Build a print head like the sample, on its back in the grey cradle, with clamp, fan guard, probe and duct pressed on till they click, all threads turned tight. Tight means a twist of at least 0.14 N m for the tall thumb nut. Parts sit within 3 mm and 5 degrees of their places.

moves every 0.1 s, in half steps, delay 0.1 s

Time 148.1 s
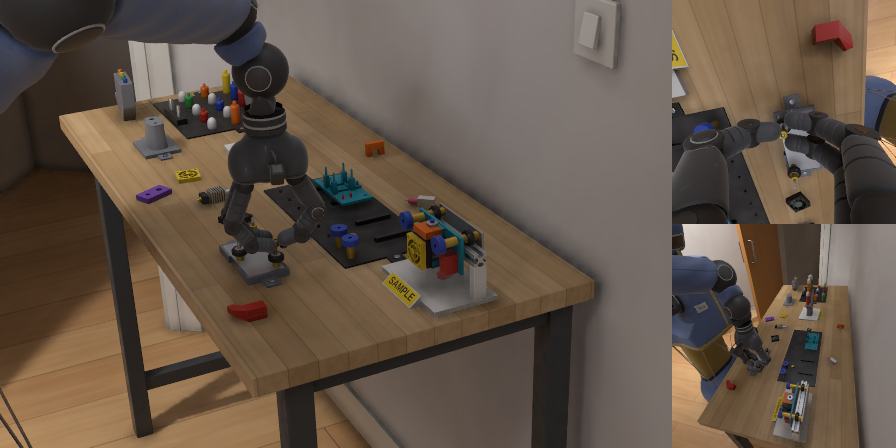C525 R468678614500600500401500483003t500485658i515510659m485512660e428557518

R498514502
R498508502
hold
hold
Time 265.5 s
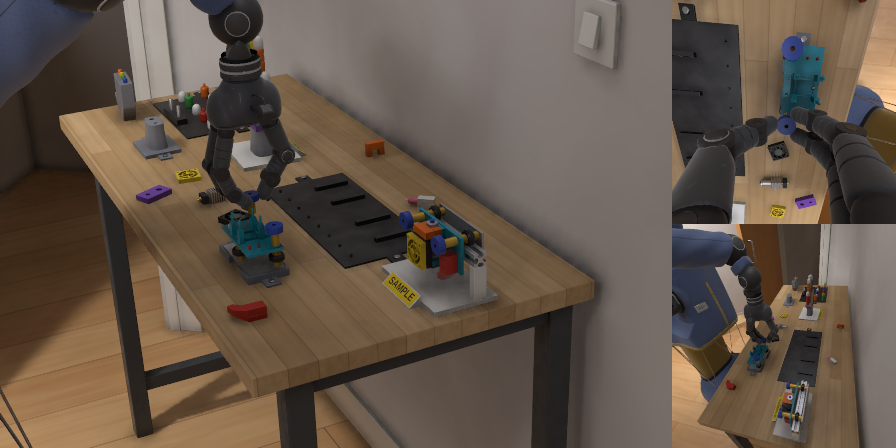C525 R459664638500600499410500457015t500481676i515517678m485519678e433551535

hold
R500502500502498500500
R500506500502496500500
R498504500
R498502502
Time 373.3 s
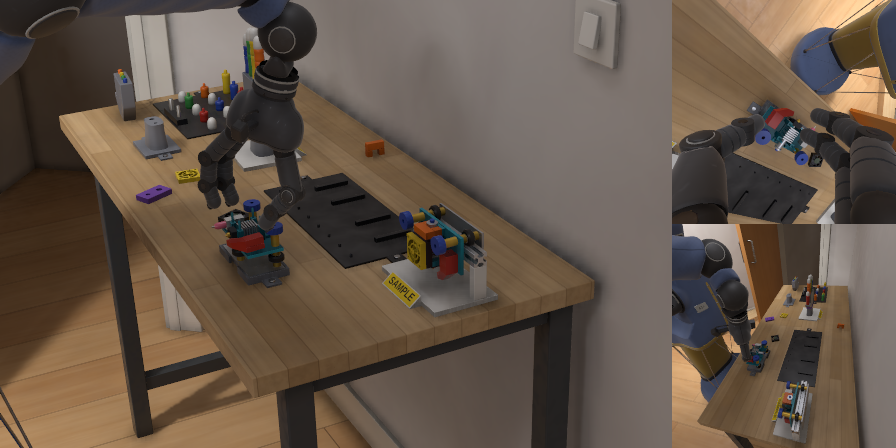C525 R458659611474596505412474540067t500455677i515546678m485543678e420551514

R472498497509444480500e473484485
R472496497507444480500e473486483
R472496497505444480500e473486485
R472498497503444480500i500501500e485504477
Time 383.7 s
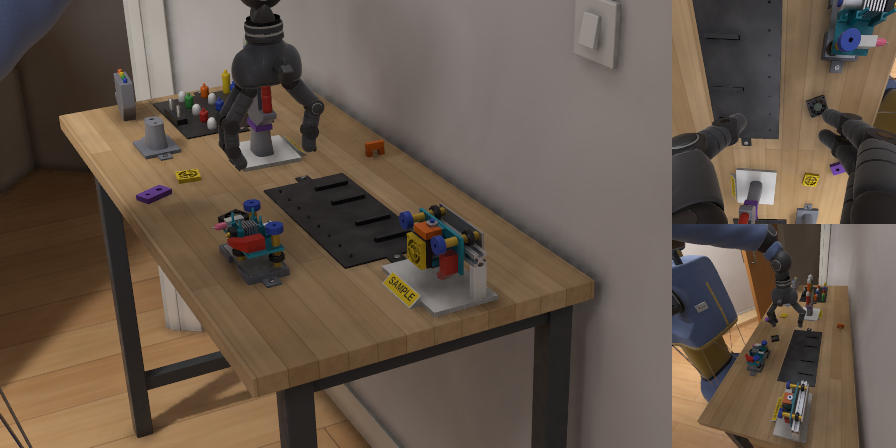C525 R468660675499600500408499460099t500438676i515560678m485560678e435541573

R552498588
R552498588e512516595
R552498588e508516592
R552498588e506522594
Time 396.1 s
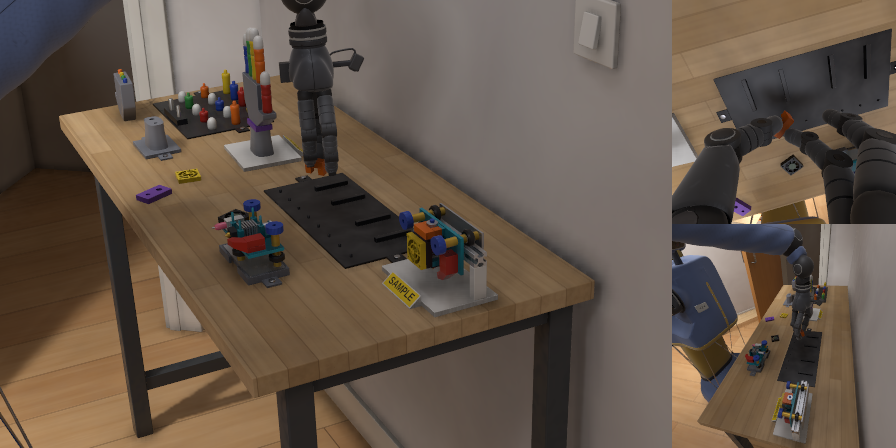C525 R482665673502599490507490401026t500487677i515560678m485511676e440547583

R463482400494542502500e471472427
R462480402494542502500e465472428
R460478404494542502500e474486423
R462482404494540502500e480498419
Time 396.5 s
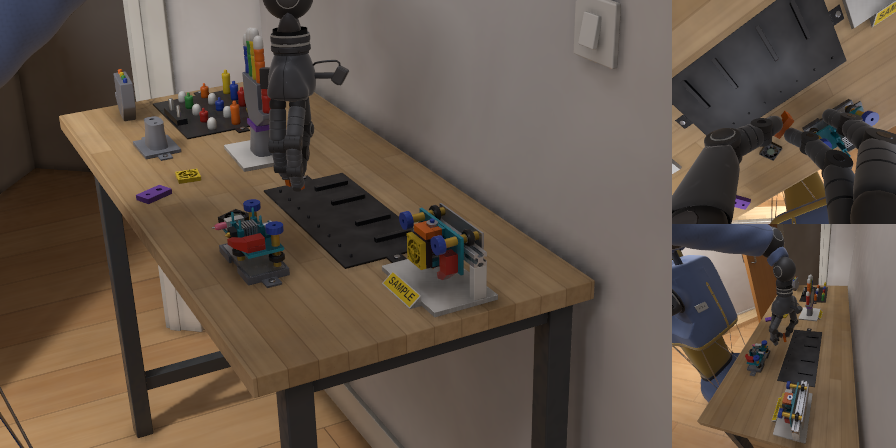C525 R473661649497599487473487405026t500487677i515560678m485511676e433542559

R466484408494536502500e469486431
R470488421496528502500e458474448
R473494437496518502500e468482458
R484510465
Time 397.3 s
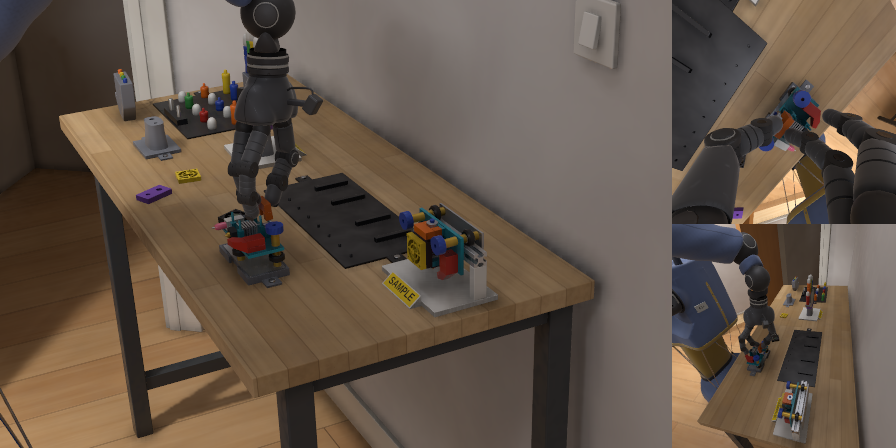C525 R466662627492599485449483415026t500487677i515560678m485511676e426540545

hold
R498498502
hold
hold
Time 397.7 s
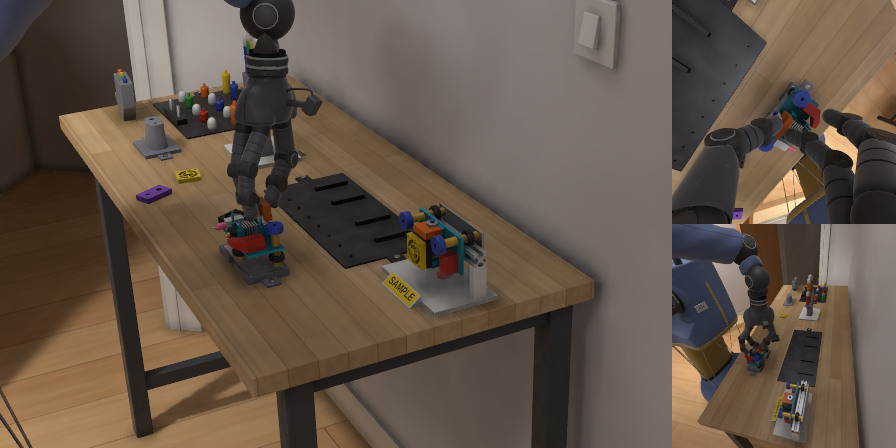C525 R465662627492599485449483415026t500487677i515560678m485511676e426540545

R500502502493498512500
R502504504487494521500
R504508506491496516500
R500506504
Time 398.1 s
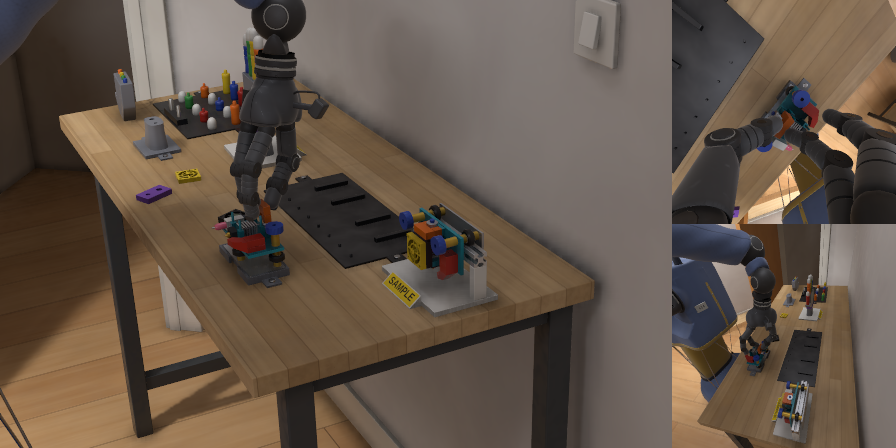C525 R466663627483596479454474415026t500487677i515560678m485511676e430540553

R496508498
R496508500
R498506502
hold
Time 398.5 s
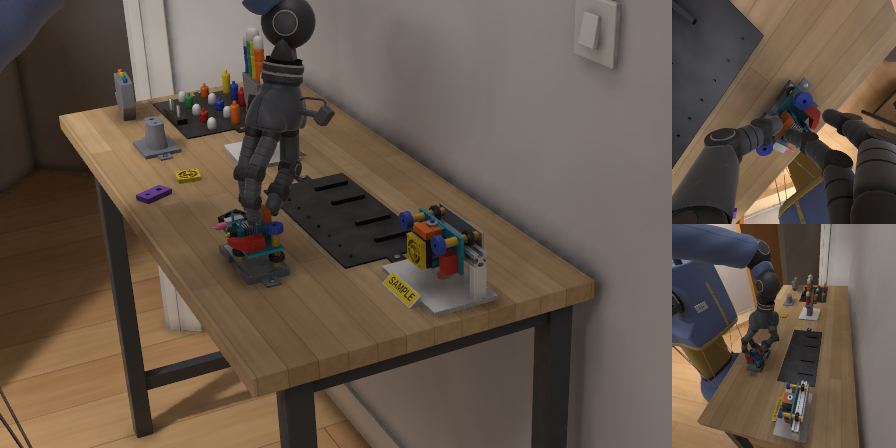C525 R466665627483596479454474415026t500487677i515560678m485511676e430541553

hold
hold
hold
R498498502496498502500
R498498502496496502500
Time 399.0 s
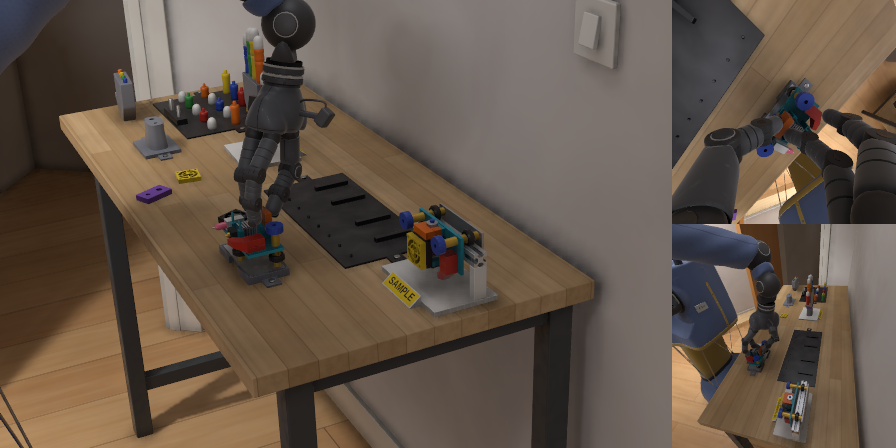C525 R466666627483596479454474415026t500487677i515560678m485511676e431541553

hold
R498500500
R498502500498500500500
R498502502
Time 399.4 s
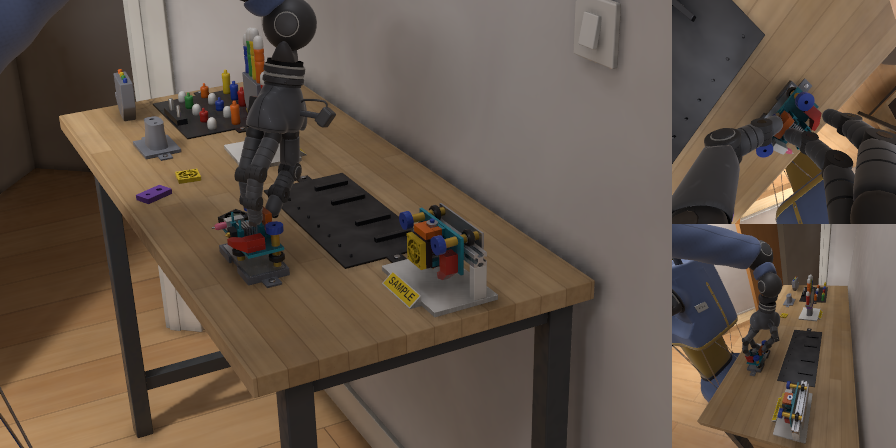C525 R466666627482596477455472415026t500487677i515560678m485511676e431541555

R498500504
R498500502
hold
hold
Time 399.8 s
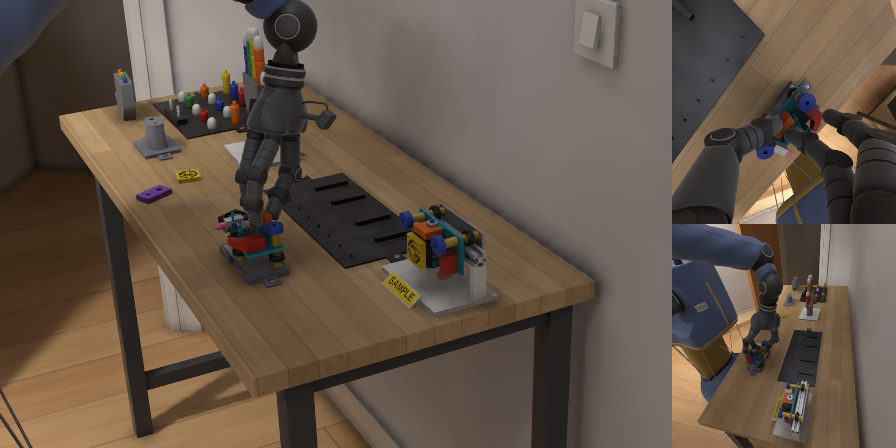C525 R466667627482596477456471415026t500487677i515560678m485511676e431541556

hold
Rt500497499m500503500
hold
Rt500497499
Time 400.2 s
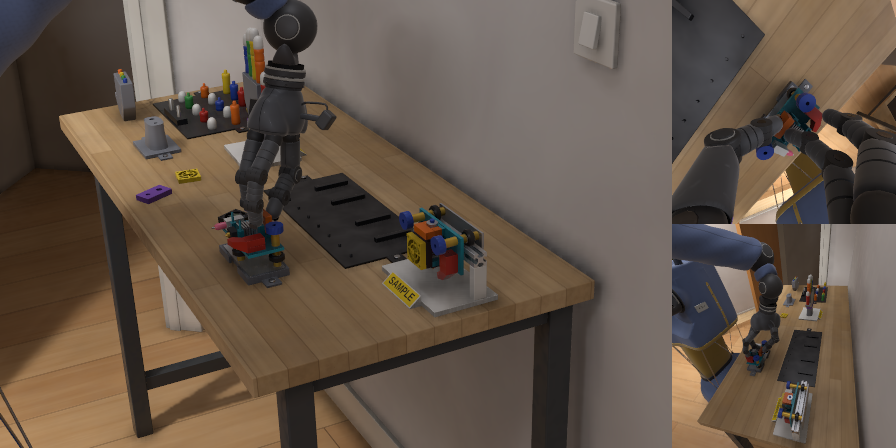C525 R466667627482596477456471415027t500486676i515560678m485512676e431541556

Rt500496500m500503500
Rt500496501m500502501
Rm500500501
hold
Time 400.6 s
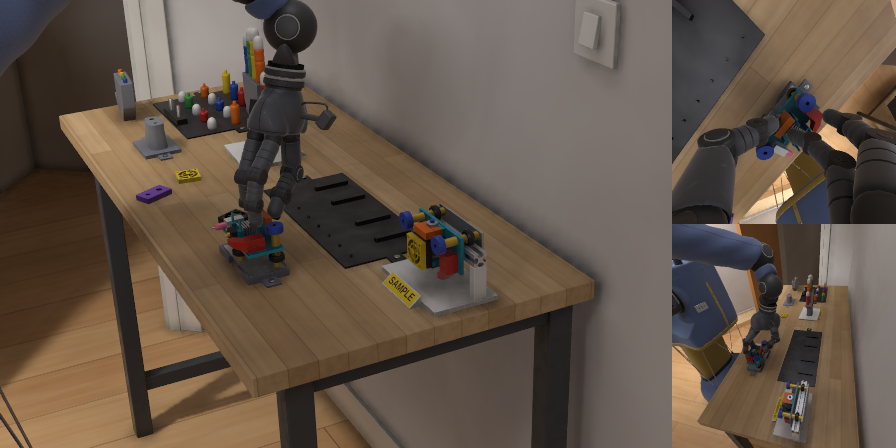C525 R466667627482596477456471415035t500481676i515560678m485516677e431541556

Rm500499501
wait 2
R498488502
R496476502
R496464502e484482501
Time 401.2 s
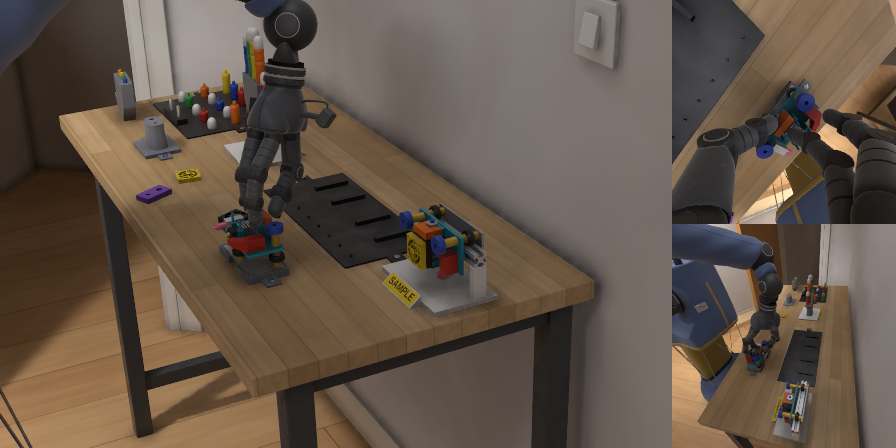C525 R466665627482596477456471415034t500480677i515560678m485515678e431541556

R498460500e482480503
R498472502e490490504
R498490502e500500502
Re504502502
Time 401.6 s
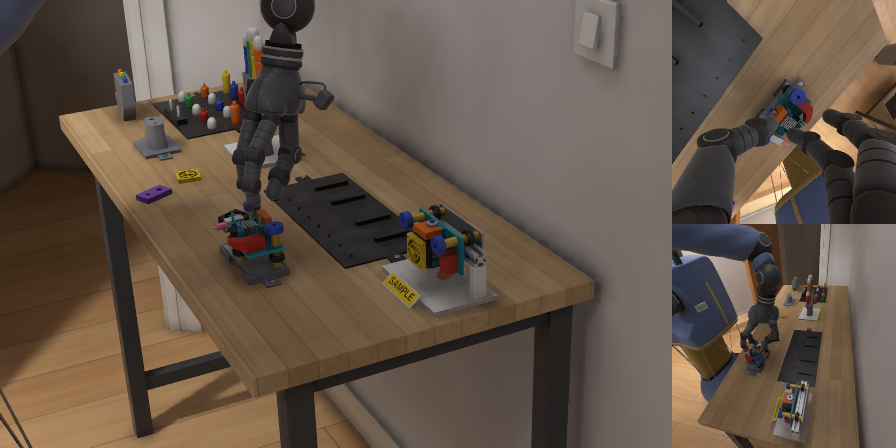C525 R466659627482596477455471415034t500480677i515560678m485515678e427537557

hold
hold
Rt500489504i500505501m500511504
Rt500466508i500515502m500535507
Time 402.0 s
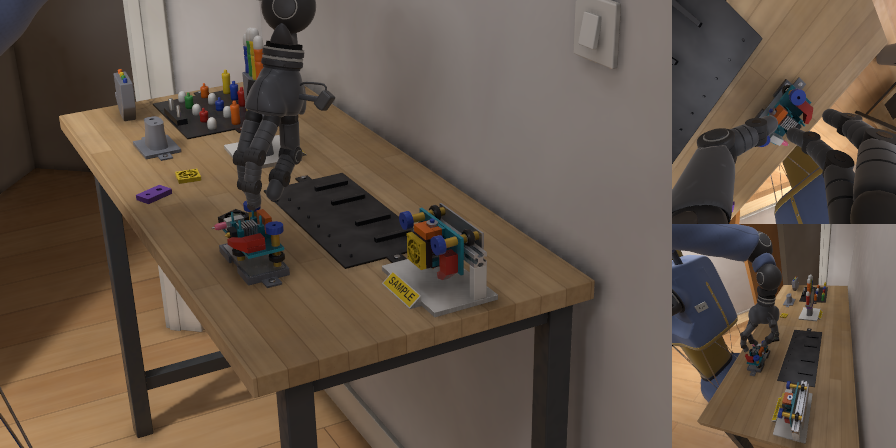C525 R466659627482596477456471415039t500478678i515562678m485517679e427537557

Rt500445504i500523501m500557504
Rt500443496i500522499m500557497
Rt500462492i500515498m500543492
Rt500481494
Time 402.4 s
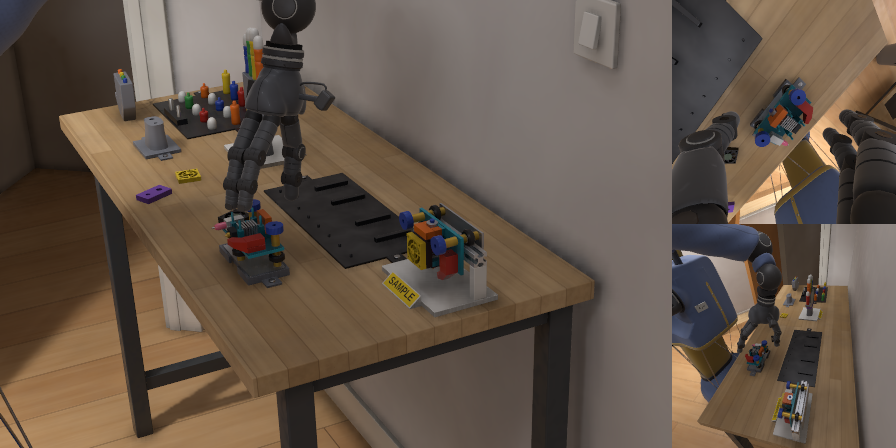C525 R466659627482596477456471415139t500419681i515586679m485575683e427537557

hold
Rm500503499
Rt500504500i500495500m500496500
R492496500502506496500t500512500i500488500m500487500
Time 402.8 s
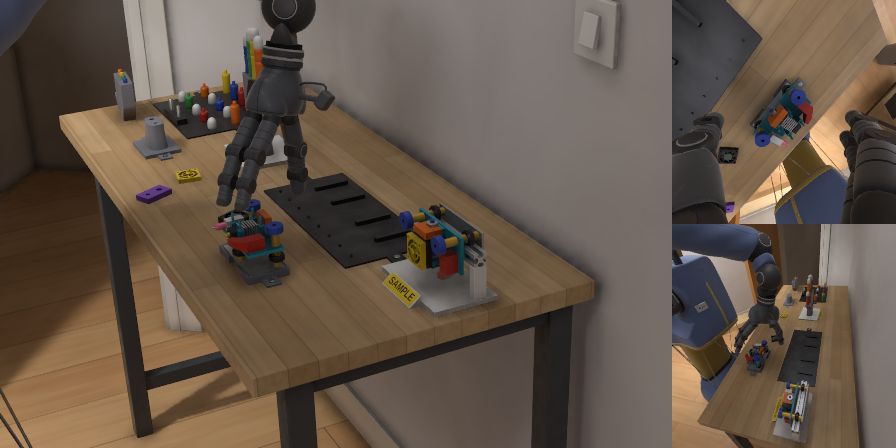C525 R466659627482596477456471415152t500409677i515589678m485589678e428537557

R486496497504514494500t500511500i500488500
R482494493504516492500t500510499i500489499m500489499
R484496495502516492500t500507500i500489500m500489500
R484496497502518492500t500506500i500488500m500488500
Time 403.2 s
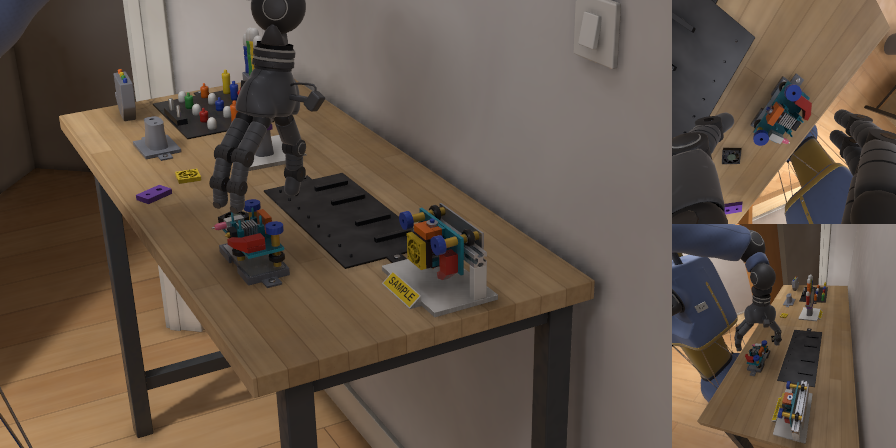C525 R463659626485597481445476420126t500424677i515573678m485573678e426538549

R484496497504518492500t500506500i500488500m500488500
R484496495504518492500t500507499i500488500m500488500
R484494495504518492500t500508499i500488500m500488500
R484494497504516492500t500508500i500495500m500495500
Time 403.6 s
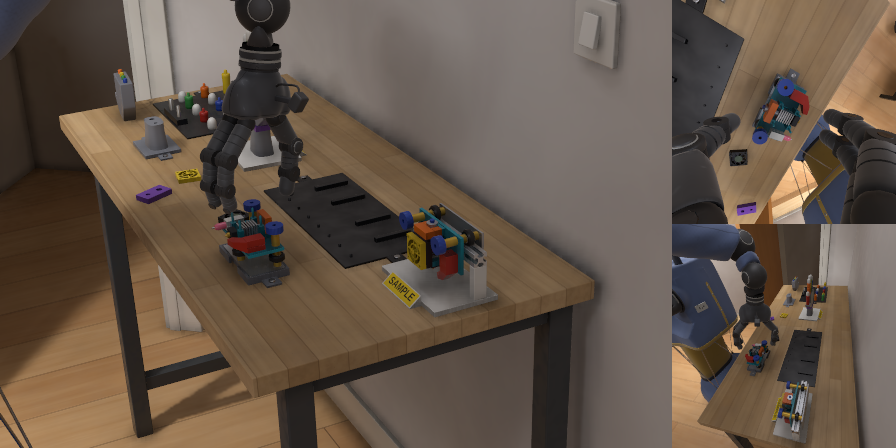C525 R460659625489598486433482428102t500432676i515558678m485557678e425540541

R486496497504516492500t500509500i500495500m500495500
R484496497504518492500t500509500i500496500m500496500
R484496495506518494500t500510500e490510463
R484496495506518494500i500492500m500492500
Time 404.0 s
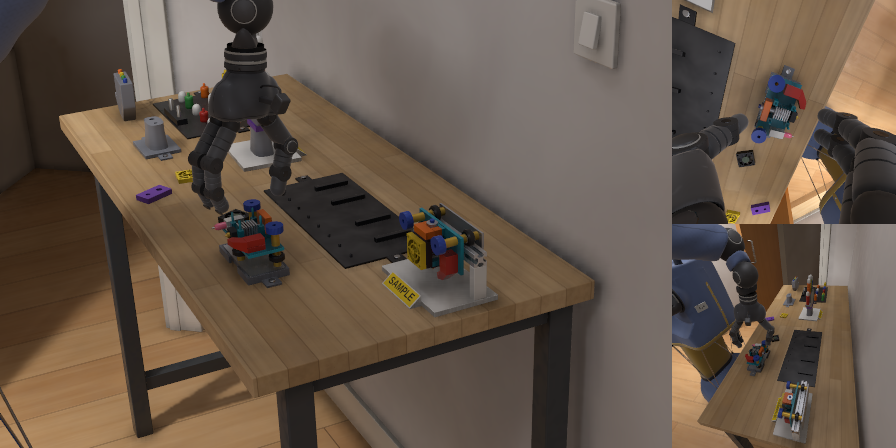C525 R458658624493599490424488436088t500442677i515553678m485553678e424541535

R484494495506518494500t500499500i500499500m500499500
R484496497504518494500t500505500i500496500m500497500
R486496497504518494500t500501500i500502500m500503500
R484496497506516494500
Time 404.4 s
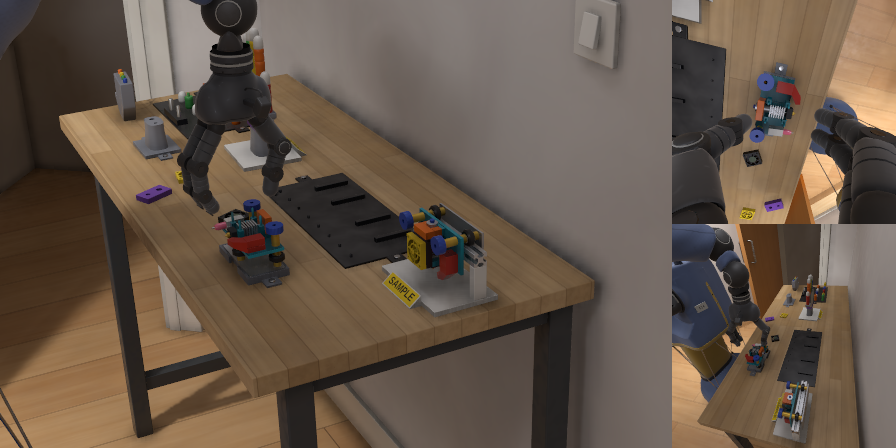C525 R455658623496600494416494447079t500447677i515549678m485549678e422543528

R484496495506516494500
R484498495506516496500
R484500497504512496500
R488504497502506498500
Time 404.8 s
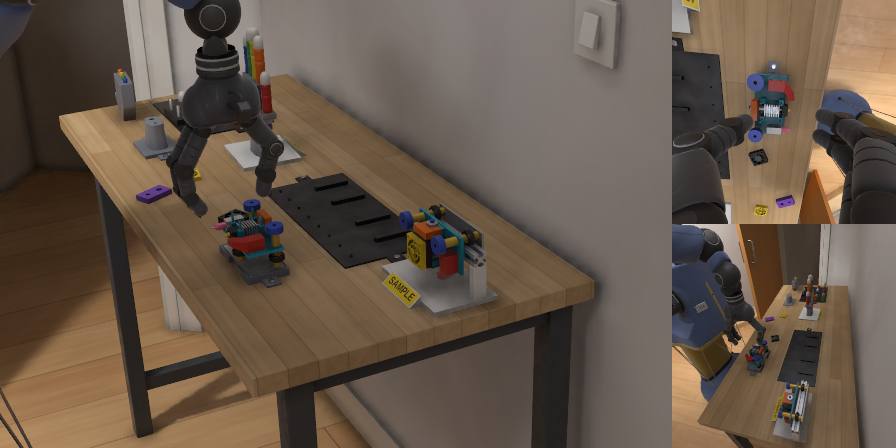C525 R452658622500600499409500458081t500447677i515551678m485551678e419546520

R492504500
R496504500
R498502502
R498500502
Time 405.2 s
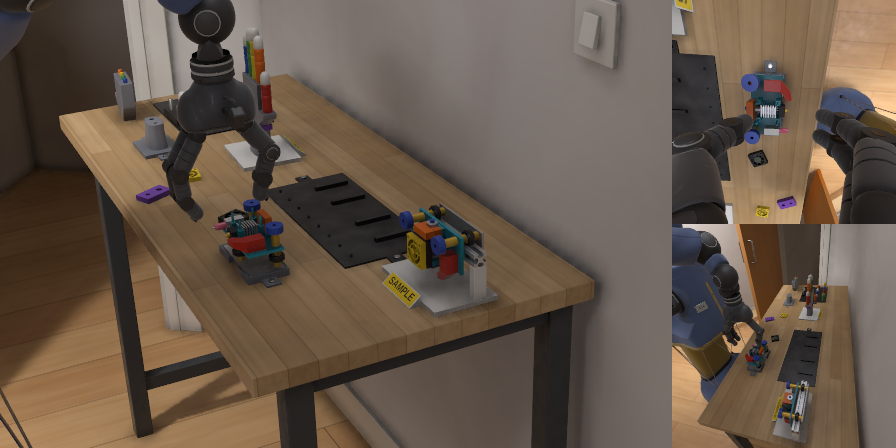C525 R451659622500600500409500458081t500447677i515551678m485551678e420547519

hold
hold
R498506500
R500514498e504508496
R500516498e504508496
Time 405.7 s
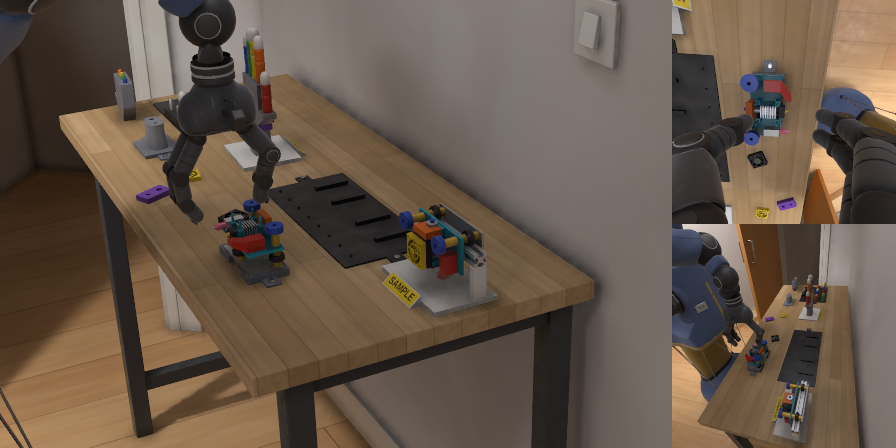C525 R451661621500600500409500458081t500447677i515551678m485551678e420548519

R498514500
R498516502
R498518502
R498518502
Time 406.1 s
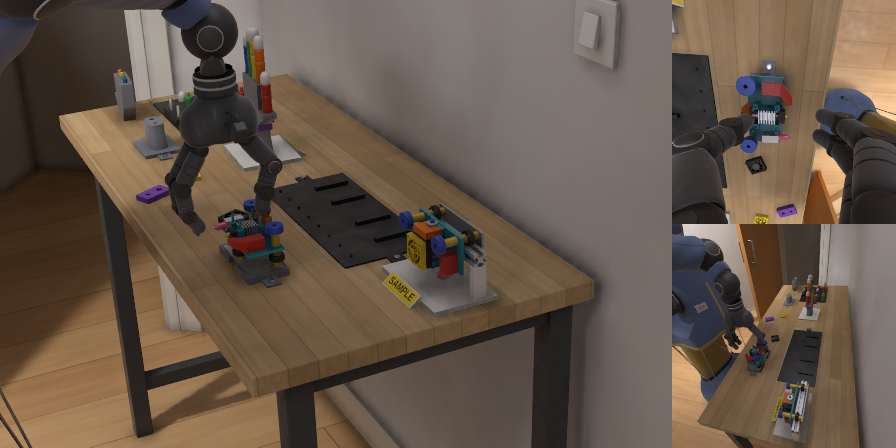C525 R452665621501600500409500458082t500446676i515551678m485551678e422549519

R496524500
R498532500t500502501
R498538500t500505501
R496536496
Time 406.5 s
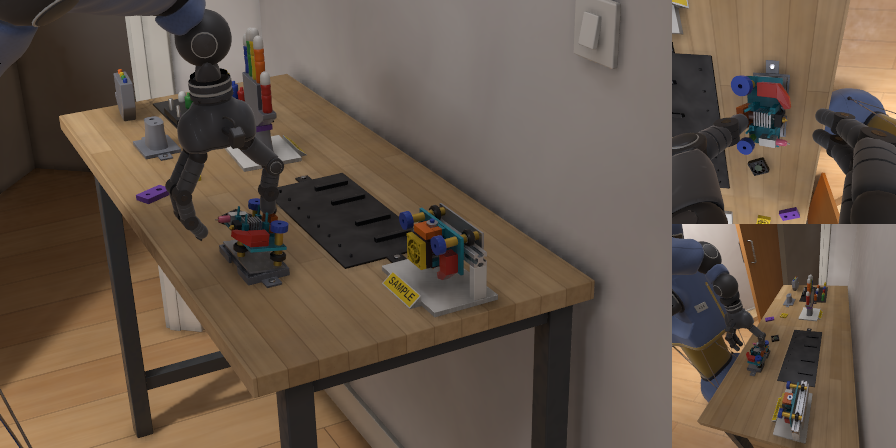C525 R452666622505600502409505459089t500439675i515551678m485551678e422550518

R494534494t500512502
R490532496t500515502
Rt500517502
R492530500t500519502
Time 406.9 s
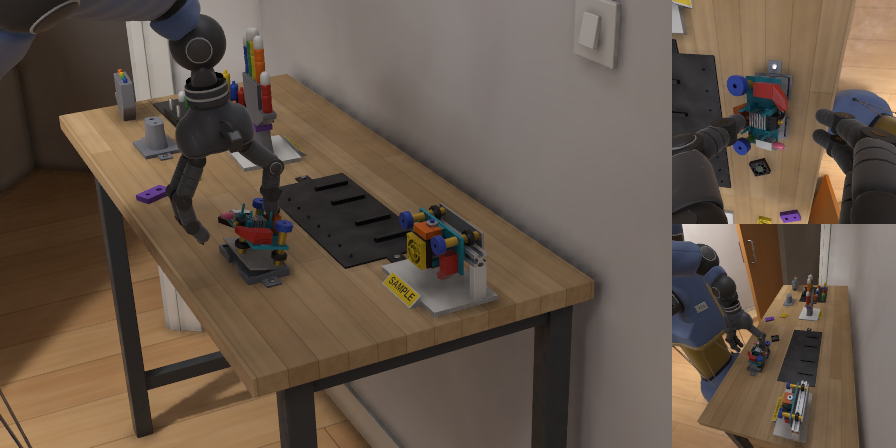C525 R452667622508600503409508458091t500437675i515551678m485551678e422552516

R492530502t500521502
R494530500t500522502
R496528498t500522502e523504527
R492520496t500523501
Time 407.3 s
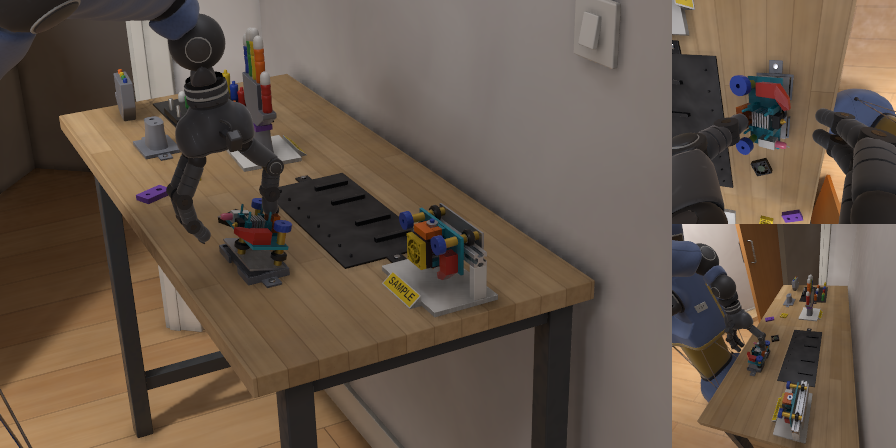C525 R453667622508600504409509459086t500442676i515551678m485551678e422551516

R488508495t500522501
R490494496t500520500
R494482500t500513500
R494470502t500509500
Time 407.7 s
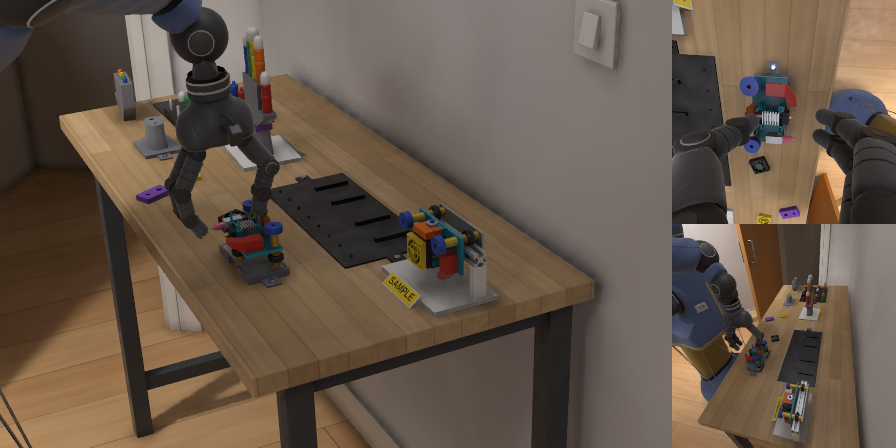C525 R452664621503600502409504458067t500461677i515551678m485551678e421550517

R494464506t500494500e491480512
R494476504t500486500
R496490502t500486499
Rt500491499
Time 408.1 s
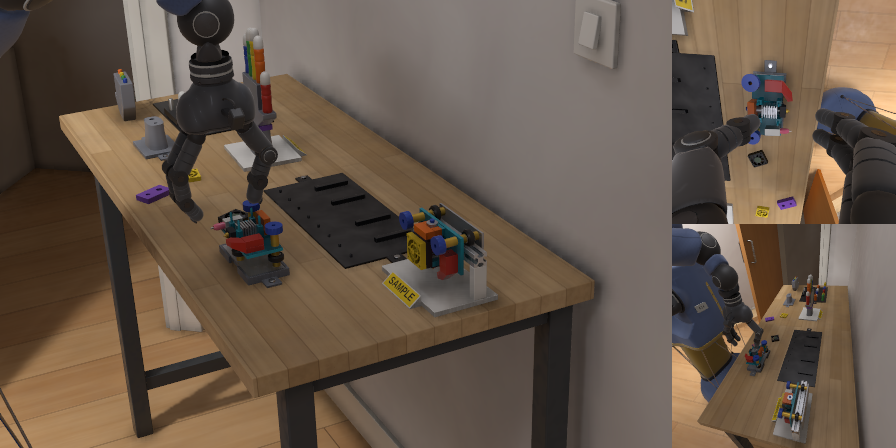C525 R451659622500600500409500458075t500454677i515551678m485551678e419547519

hold
R498498506500502500500t500505497i500496500m500496500
R495498520500510500500t500511490i500488488m500488489
R492498540500520500500t500512486m500488488
